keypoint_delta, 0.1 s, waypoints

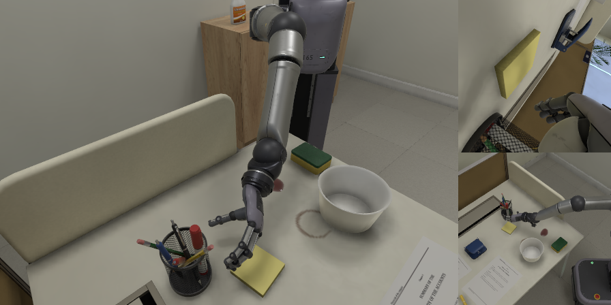R -36 449 305, -83 42 -37, 41 0 -91, 81, tips 13 -11 103, 18 89 104, 3 90 105, -11 90 102. Camera 1262, -3 61 79, 100 5 0

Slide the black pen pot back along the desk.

R483509493500499498501500498t500500501i500499500m500500500r500500500
